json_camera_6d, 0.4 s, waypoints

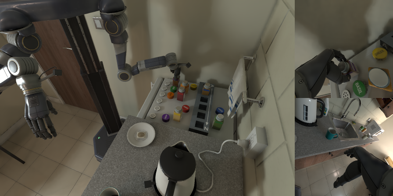R -379 101 628, 7 70 71, 32 66 -68, 96, tips 15 -12 123, 21 106 124, 4 106 125, -13 107 122, -28 104 102. L 215 -157 1140, 7 70 71, -37 68 -64, 48, tips 15 -15 124, 24 -78 125, 6 -78 126, -10 -40 66, -21 -39 60. Base. Camera 791, -7 -70 -71
{"right": {"position": [-0.379, 0.101, 0.628], "rotation": [0.944, -0.276, 0.182, 0.323, 0.657, -0.681], "gripper": 0.096, "thumb": [0.015, -0.012, 0.123], "index": [0.021, 0.106, 0.124], "middle": [0.004, 0.106, 0.125], "ring": [-0.013, 0.107, 0.122], "little": [-0.028, 0.104, 0.102]}, "left": {"position": [0.215, -0.157, 1.140], "rotation": [0.927, 0.213, -0.309, -0.368, 0.677, -0.637], "gripper": 0.048, "thumb": [0.015, -0.015, 0.124], "index": [0.024, -0.078, 0.125], "middle": [0.006, -0.078, 0.126], "ring": [-0.010, -0.040, 0.066], "little": [-0.021, -0.039, 0.060]}, "base": [0.000, 0.000, 0.000]}

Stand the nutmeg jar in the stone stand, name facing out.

{"right": {"position": [-0.379, 0.102, 0.628], "rotation": [0.944, -0.276, 0.182, 0.323, 0.656, -0.682], "gripper": 0.096, "thumb": [0.015, -0.012, 0.123], "index": [0.021, 0.106, 0.124], "middle": [0.004, 0.106, 0.125], "ring": [-0.013, 0.107, 0.122], "little": [-0.028, 0.104, 0.102]}, "left": {"position": [0.215, -0.152, 1.145], "rotation": [0.927, 0.211, -0.310, -0.368, 0.678, -0.637], "gripper": 0.038, "thumb": [0.015, -0.016, 0.124], "index": [0.024, -0.070, 0.125], "middle": [0.006, -0.069, 0.126], "ring": [-0.010, -0.040, 0.066], "little": [-0.021, -0.039, 0.060]}, "base": [0.000, 0.000, 0.000]}
